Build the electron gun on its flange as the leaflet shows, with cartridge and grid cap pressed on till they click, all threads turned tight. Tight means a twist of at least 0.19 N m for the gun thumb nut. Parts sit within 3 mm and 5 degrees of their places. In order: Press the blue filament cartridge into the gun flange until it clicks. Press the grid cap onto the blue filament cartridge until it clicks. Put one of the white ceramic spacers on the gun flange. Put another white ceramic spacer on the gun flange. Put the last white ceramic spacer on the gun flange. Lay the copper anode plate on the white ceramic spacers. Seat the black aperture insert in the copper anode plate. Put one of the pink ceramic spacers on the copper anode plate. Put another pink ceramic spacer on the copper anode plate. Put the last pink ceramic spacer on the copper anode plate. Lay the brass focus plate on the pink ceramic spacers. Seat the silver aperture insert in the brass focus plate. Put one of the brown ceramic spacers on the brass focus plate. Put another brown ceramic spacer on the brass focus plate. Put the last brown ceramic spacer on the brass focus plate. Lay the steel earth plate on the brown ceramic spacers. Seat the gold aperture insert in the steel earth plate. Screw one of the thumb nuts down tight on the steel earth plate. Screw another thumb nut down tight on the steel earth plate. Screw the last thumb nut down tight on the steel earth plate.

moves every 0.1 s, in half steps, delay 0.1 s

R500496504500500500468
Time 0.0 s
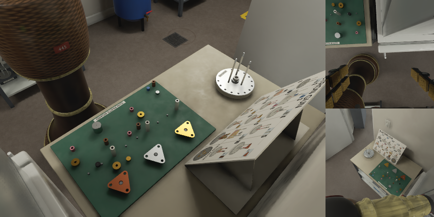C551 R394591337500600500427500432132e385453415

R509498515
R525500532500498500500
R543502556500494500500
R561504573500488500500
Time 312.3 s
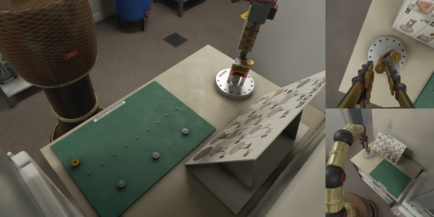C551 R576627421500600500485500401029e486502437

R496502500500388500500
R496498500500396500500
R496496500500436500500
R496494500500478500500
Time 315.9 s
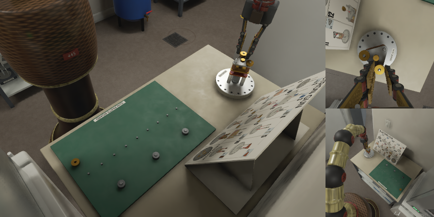C551 R576628421500600500414500550022e487503437

hold
hold
hold
R496496500500524500500
R496496500500546500500
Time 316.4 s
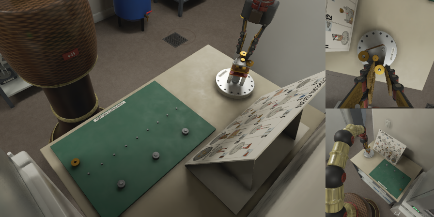C551 R576628421500600500418500557022e487503436

R496496498500554500500
R496496498500550500500
R494496499500532500500
hold
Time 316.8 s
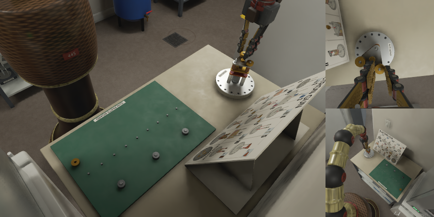C551 R576628421500600500440500580022e487503436

hold
R494496501498502500510
R494496501498502500507
hold
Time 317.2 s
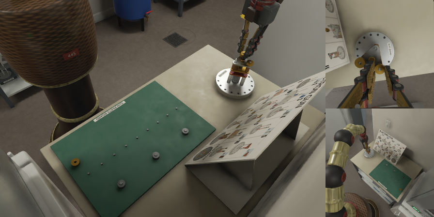C551 R576628421500600500441500581022e487503436

hold
R494496499500500500500
hold
R498496500
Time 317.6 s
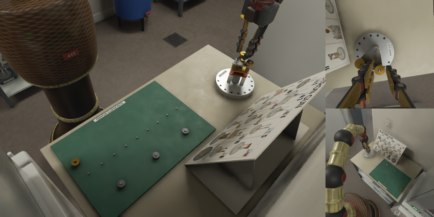C551 R576628420500600500441500581029e486503436

hold
hold
hold
R494474501500500500508
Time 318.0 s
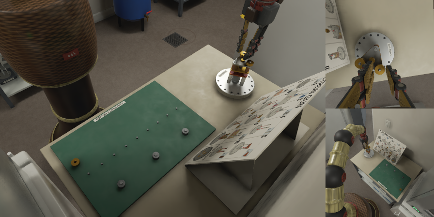C551 R576628421500600500441500581029e487503436

R490456497
R472450482500498498500
R445462467500494500500
R427480452500488500500
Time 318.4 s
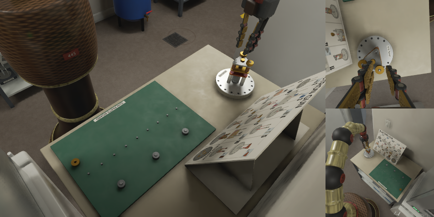C551 R570620417501600500440501580034e481494435

R415500443500482500500
R408512440500476502500
R410512440500472502500
R410514442500470502500
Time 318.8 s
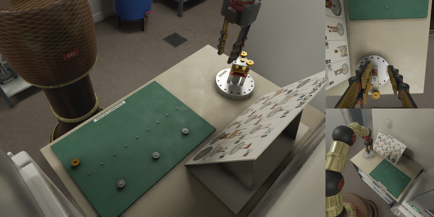C551 R552622404501600500427500568037e473486428

R408512442500470500500
R408512440500470500500
R408512440500470502500
R410512440500470502500
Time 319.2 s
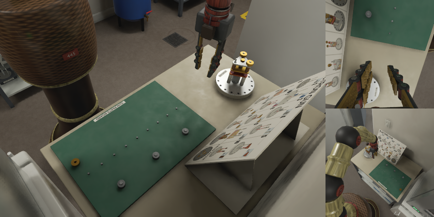C551 R533625391501600501413500550037e464481420

R410512440498470500500
R408514442498470500500
R408512442500470502500
R410512440500470502500
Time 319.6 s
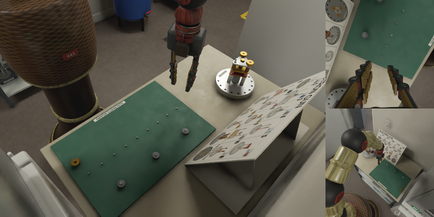C551 R513629377501600501404500529037e455478412

R412512440498470500500
R410514442498470500500
R408514442498470502500
R408512440500470502500
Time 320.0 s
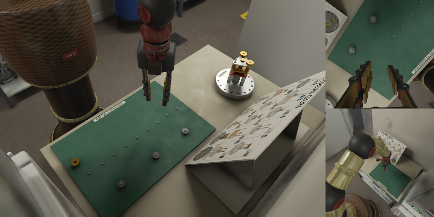C551 R494633364501600500400501506037e447478404

R410514440500468500500
R410514440498470500500
R410514442498470502500
R412512440498470502500
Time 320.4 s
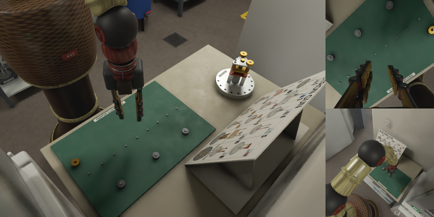C551 R475636351501600500401501483037e438479394

R410512440498470500500
R410514440498470500500
R410514442500472502500
R412514442500476502500
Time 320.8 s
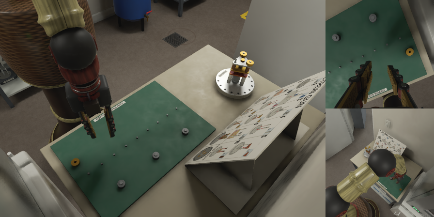C551 R456640338501600501408501461037e428481385

R416514441498482500500
R432524454498490500500
R451534468498494502500
R474534484
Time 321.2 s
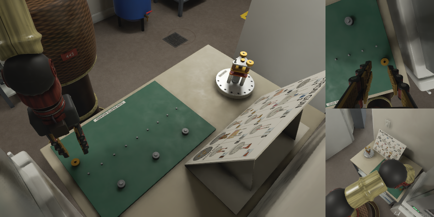C551 R441646327501600501412501452037e420487377

R494526497
R500512504
hold
hold
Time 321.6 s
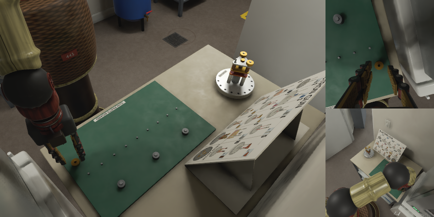C551 R440650326500600501412500452037e420490375

R500496502
hold
hold
R502498502
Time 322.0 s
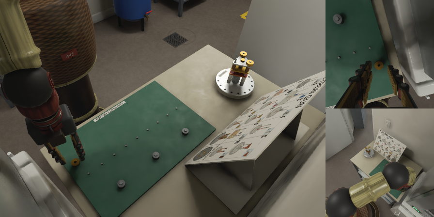C551 R440650326500600500412500452037e420490375

R504498504
hold
hold
hold
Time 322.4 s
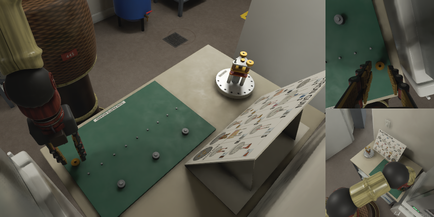C551 R440650326500600500412500452037e420490375

R500514502
R498530502
R498532504
R500520500498500498500
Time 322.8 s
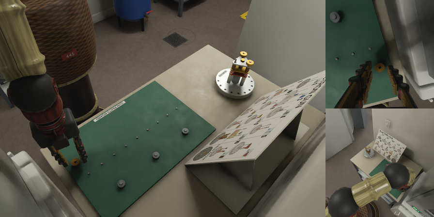C551 R440655326500600501412500452037e421493374

R500510504
R498500504
hold
R500494502500500500463
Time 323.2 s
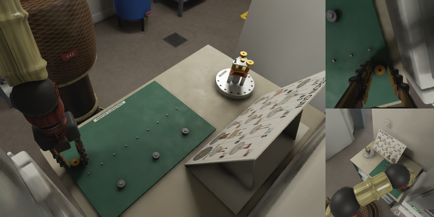C551 R440657326500600500412500452037e421495372

R500496502
hold
hold
hold
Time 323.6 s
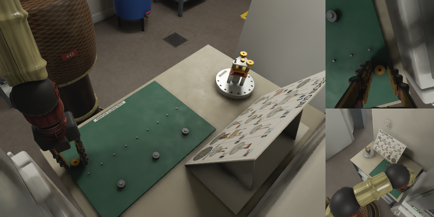C551 R440657326500600500412500452031e421495372

hold
hold
hold
hold
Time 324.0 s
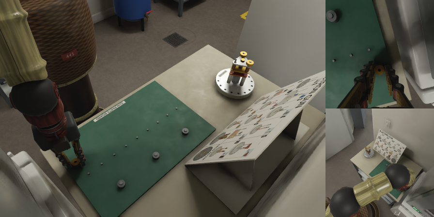C551 R440657326500600500412500452023e421495372

hold
hold
hold
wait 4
R505474506
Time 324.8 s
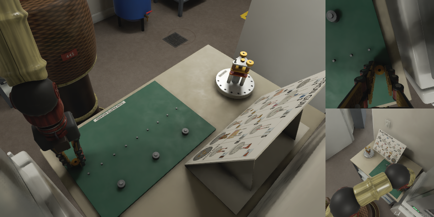C551 R440657326500600500412500452022e421495372

R513450513500496500500
R539442529500482500500
R562448547500468500500
R579460555500450502500
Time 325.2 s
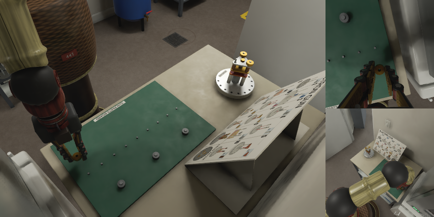C551 R446648330501600500417500445022e425486380

R584470559500436500500
R583478557502426500500
R581478555502422498500
R579478555502422498500
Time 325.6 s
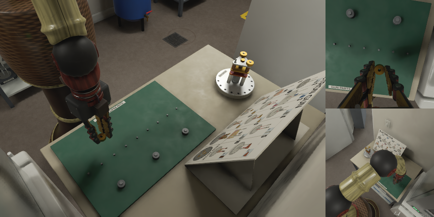C551 R464642342499600499453499412022e435482389

R577476557502422498500
R577476555502422500500
R579476555502422500500
R579478555502422498500
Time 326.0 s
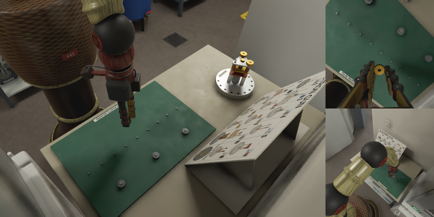C551 R482637355499600500510500401022e443480398

R579478553502422498500
R577476553502422498500
R577476553500424498500
R577476553500424498500
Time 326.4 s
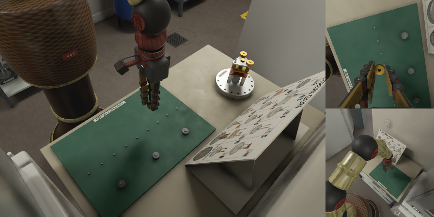C551 R497634365499600500558500419022e449479404

R579476553502422498500
R579476551502422498500
R577478553502422500500
R577476553502424500500
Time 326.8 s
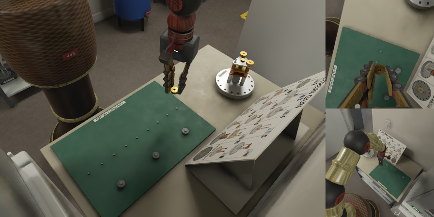C551 R515629377500600499594500465022e457479413

R577476553502424498500
R577476553502422498500
R577476553500422498500
R577476553500422498500
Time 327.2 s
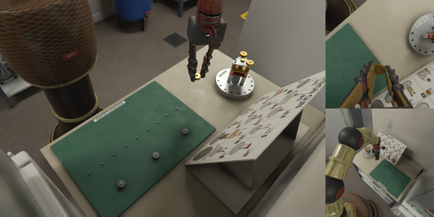C551 R535624390499600500595501530022e466482422

R579476553502424498500
R579476555502426498500
R579476555502430500500
R575476552500446498500
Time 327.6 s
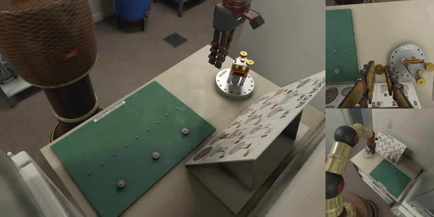C551 R553620402500600500564501577022e474487428

R564482546500464498500
R547498534502480498500
R530516521502490498500
R513526509
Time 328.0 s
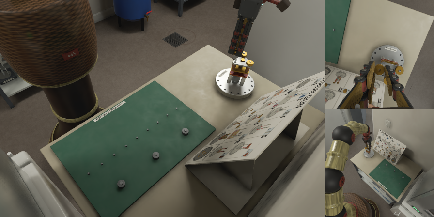C551 R566618411500600500544500590022e480493432

R500522504
R496510500
R496500500
hold
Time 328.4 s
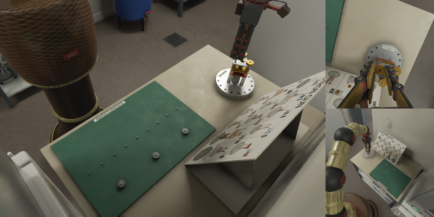C551 R568623412500600500543500590022e481495432

hold
hold
hold
R496496498
R494494499
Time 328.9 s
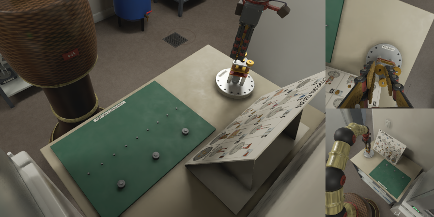C551 R568623412500600500543500590022e481495432

R494494499
hold
hold
hold
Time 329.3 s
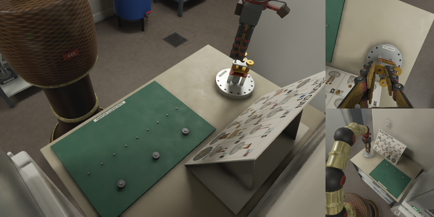C551 R567623412500600500543500590022e481495432

R496500500
R494502501
R494504501
R496504500
R496506500
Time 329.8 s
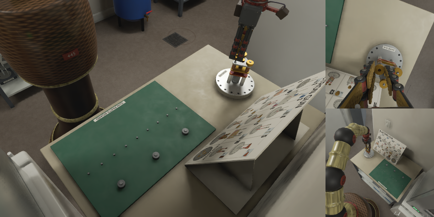C551 R567624412500600500543500590022e481495432

R496506500
hold
hold
hold
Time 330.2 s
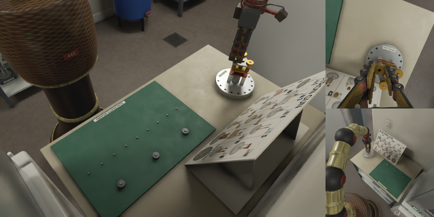C551 R567626412500600500543500590022e481496432

hold
R496502500
R496508500
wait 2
R494500501500546500500
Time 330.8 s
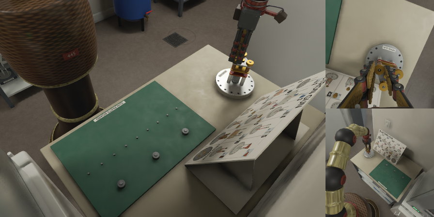C551 R567627412501600500543500590022e482497432

R494500501500592502500
R494500501500610502500
R494500501500612500500
R494500501498612500500
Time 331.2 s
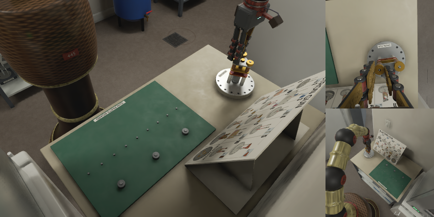C551 R568627412501600500589500546022e482497432

R494500501500612502500
R494500501500612502500
R494500501500612502500
R494500501500612500500
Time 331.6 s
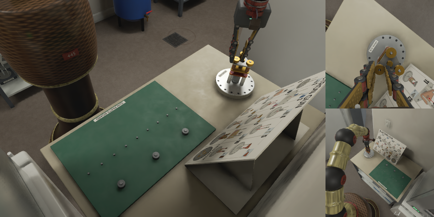C551 R568627412500600500594499465022e482497432

R494500501500614500500
R494498501500614502500
R494498503500612500500
R494498503500612500500
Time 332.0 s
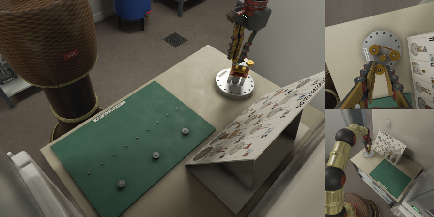C551 R568627412500600500546500411022e482498432

R494498503500612500500
R494498503500612500500
R494498503500610500500
R494498503500610500500
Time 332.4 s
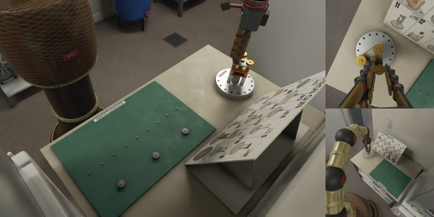C551 R567627412500600500455500411022e482497432

R496498502500612500500
R496498502500612500500
R496498502500612500500
R496498502500612500500
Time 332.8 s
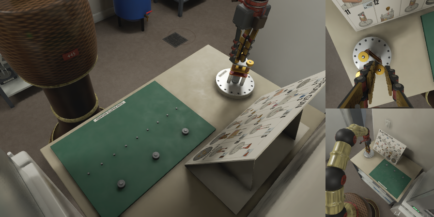C551 R567627412500600500404500473022e482497432

R496498502500612500500
R496498502500612500500
R496498502500610500500
R496498500500610500500
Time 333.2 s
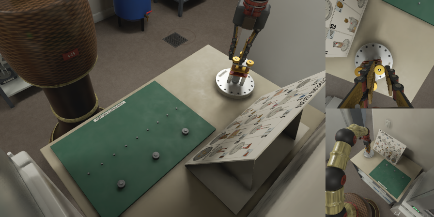C551 R567627412500600500416500554022e482497432

R496498500500612500500
R496498500498612500500
R496498500498604500500
R496498500500564500500
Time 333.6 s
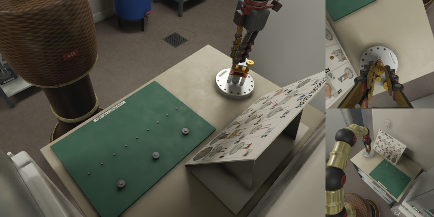C551 R567627412500600500483500599022e482498432

R496498500500522500500
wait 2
R496498500500500500510
R496498500500500500506
hold
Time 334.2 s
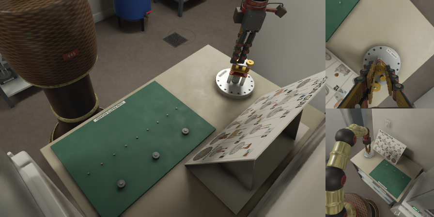C551 R567627412500600500503500600022e482498432

hold
hold
hold
R496492500500492500500
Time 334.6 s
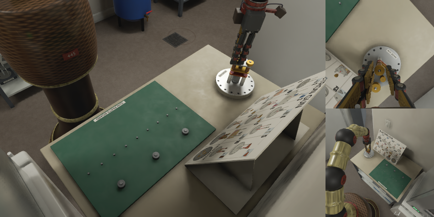C551 R567628412500600500502500600028e482498432

R498490498500452500500
R498488498500412500500
R498490498500392500500
R498494500500390500500
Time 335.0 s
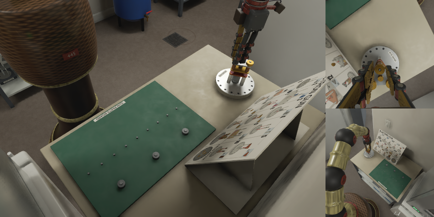C551 R567627412500600500469500595028e482497432

R496496500502390500500
R496496500502388500500
R496496500500388500500
R496496500500390500500
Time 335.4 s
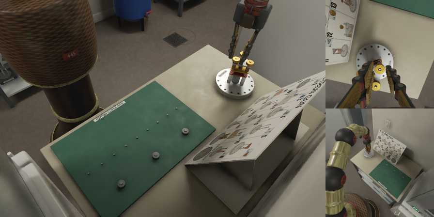C551 R568626412500600500405500530028e482497432

R496496500502390500500
R496496500502388500500
R496496500500388500500
R496496500500390500500
